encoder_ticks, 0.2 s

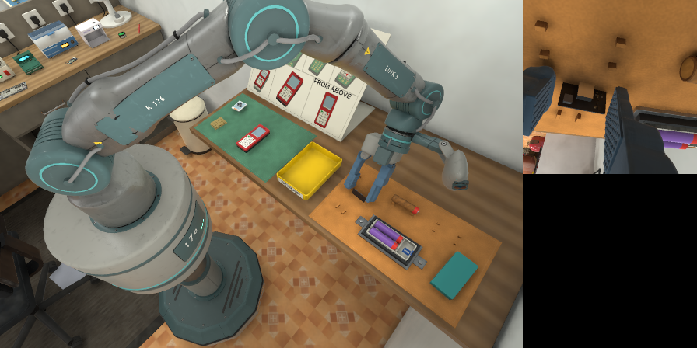R joints -27 61 71 -23 75 161, 597 176 23, -18 -52 -84, 85 -51 13, 46. Torso joints 246. Base. Camera 485 -205 627, -24 53 -81, 96 25 -11
1746,2740,2855,1782,2897,3884,46,246,0,0,2048

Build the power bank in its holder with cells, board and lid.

1746,2741,2854,1782,2898,3884,34,246,0,0,2048
